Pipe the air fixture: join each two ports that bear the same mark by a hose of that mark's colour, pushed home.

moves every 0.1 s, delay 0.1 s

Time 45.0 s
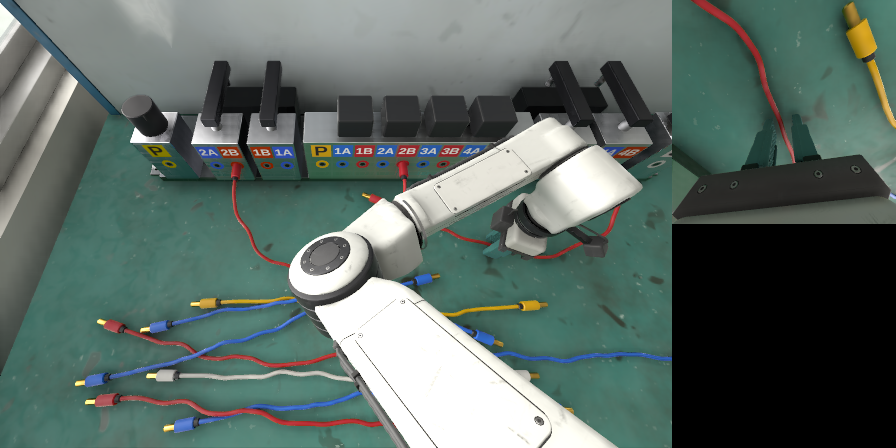C567 R575635294500600500462500408024e498579265 E500567

hold
R500500500500500500483
hold
hold
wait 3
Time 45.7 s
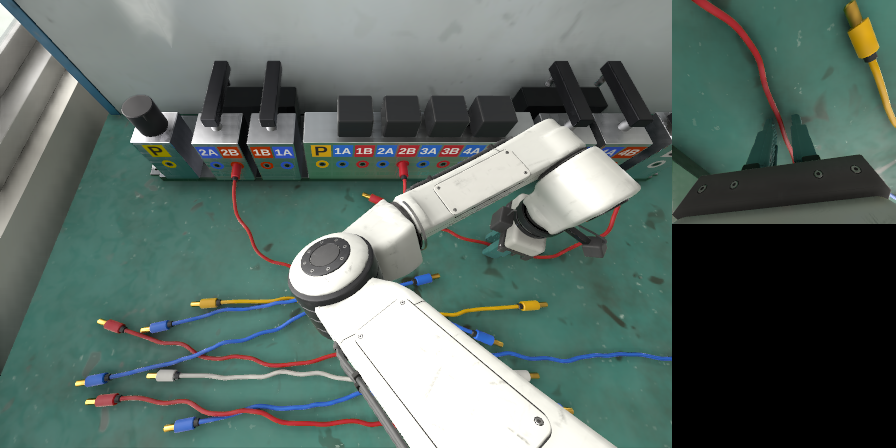C567 R575635294500600500462500407014e498579264 E500567

hold
hold
R502497498e500497503
R506493494
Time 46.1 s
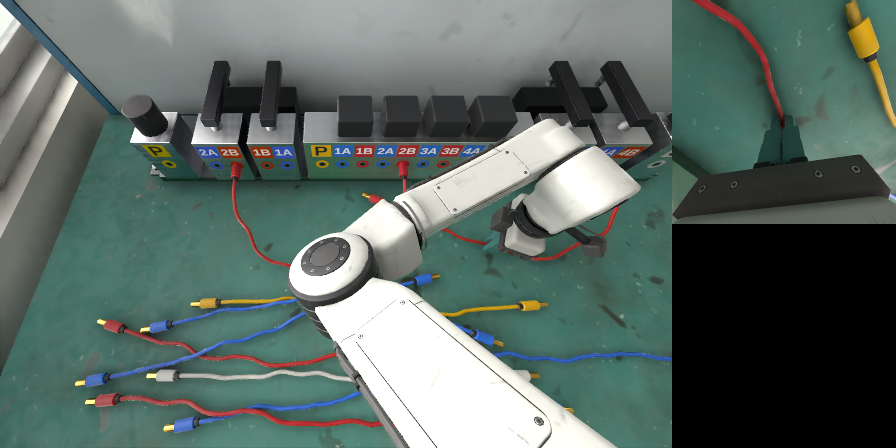C567 R575635294500600500462500407006e498579265 E500567

R511492489
R516493484
R520496480
R523498477
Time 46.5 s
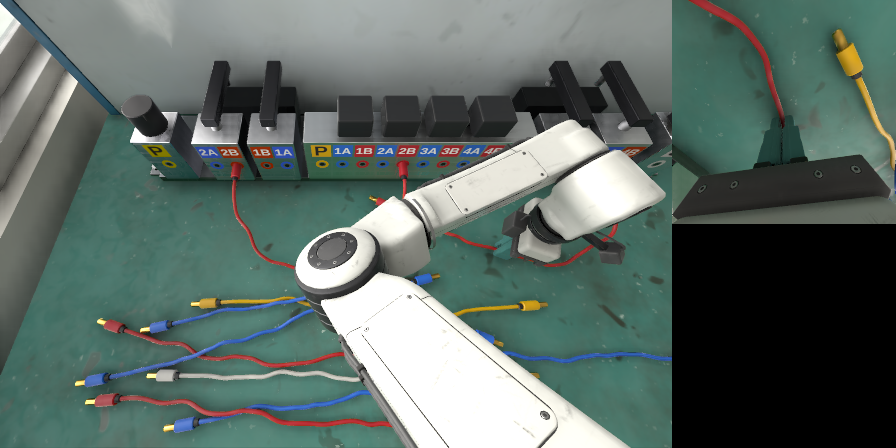C567 R582632288500600500462500407006e502580267 E500567

R522500477e517507505
R520502480
R514505485
R510507490
